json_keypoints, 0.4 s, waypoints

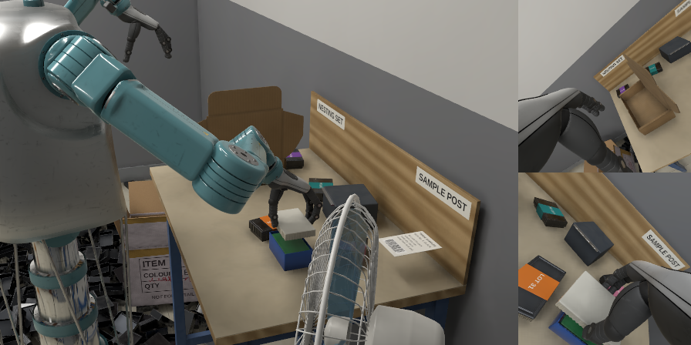R 458 -281 89, 1 0 -100, 95 -31 0, 66, tips 15 7 124, 21 88 125, 4 89 125. L 383 273 373, 0 0 -100, -99 14 0, 96, tips 15 12 123, 21 -106 124, 4 -106 125. Base. Camera -270 -1186 713, 53 75 -40, 82 -58 0
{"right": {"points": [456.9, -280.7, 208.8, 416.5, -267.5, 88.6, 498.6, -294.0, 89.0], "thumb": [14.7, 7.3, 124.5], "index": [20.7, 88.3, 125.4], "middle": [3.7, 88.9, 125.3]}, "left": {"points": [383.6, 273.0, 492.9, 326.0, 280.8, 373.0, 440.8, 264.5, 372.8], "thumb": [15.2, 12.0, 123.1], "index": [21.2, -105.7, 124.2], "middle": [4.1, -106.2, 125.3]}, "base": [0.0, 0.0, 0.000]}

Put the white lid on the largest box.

{"right": {"points": [445.6, -301.3, 210.4, 412.1, -290.5, 90.2, 480.2, -311.9, 90.5], "thumb": [16.3, 37.3, 120.4], "index": [20.6, 69.3, 124.4], "middle": [3.9, 79.0, 124.4]}, "left": {"points": [383.6, 273.1, 492.8, 326.0, 281.0, 372.9, 440.9, 264.8, 372.7]}}
